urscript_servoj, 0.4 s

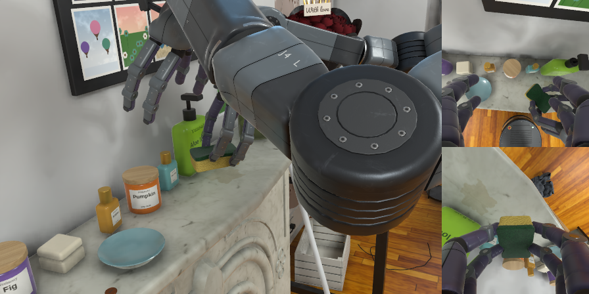R joints 58 19 -53 84 -126 86 92, 682 78 105, 28 27 -92, -72 69 -1, 47, tips 22 -32 176, 22 34 177, -22 33 177, -22 -33 176. L joints 61 44 -38 96 -122 97 -57, 716 195 252, 45 -7 -89, 0 -100 8, 132, tips 22 76 176, 22 -75 176, -22 -75 176, -22 75 176. Torso joints 878. Camera 251 774 417, 49 -80 -35, -86 -50 -7
servoj([1.0106, 0.3379, -0.9194, 1.4620, -2.2026, 1.4928, 1.6084]) # right
rq_move(176) # right
set_thumb([0.022, -0.032, 0.176]) # right
set_index([0.022, 0.034, 0.177]) # right
set_middle([-0.022, 0.033, 0.177]) # right
set_ring([-0.022, -0.033, 0.176]) # right
servoj([1.0675, 0.7705, -0.6621, 1.6679, -2.1363, 1.6865, -0.9865]) # left
rq_move(33) # left
set_thumb([0.022, 0.076, 0.176]) # left
set_index([0.022, -0.075, 0.176]) # left
set_middle([-0.022, -0.075, 0.176]) # left
set_ring([-0.022, 0.075, 0.176]) # left
set_torso([0.878])

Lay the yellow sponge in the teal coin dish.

servoj([1.0659, 0.1529, -0.9706, 1.2878, -2.2289, 1.4380, 1.5571]) # right
rq_move(201) # right
set_thumb([0.022, -0.028, 0.176]) # right
set_index([0.022, 0.029, 0.176]) # right
set_middle([-0.022, 0.030, 0.176]) # right
set_ring([-0.022, -0.030, 0.176]) # right
servoj([1.0196, 0.9848, -0.5714, 1.7101, -2.0064, 1.6865, -1.1139]) # left
rq_move(32) # left
set_middle([-0.022, -0.076, 0.176]) # left
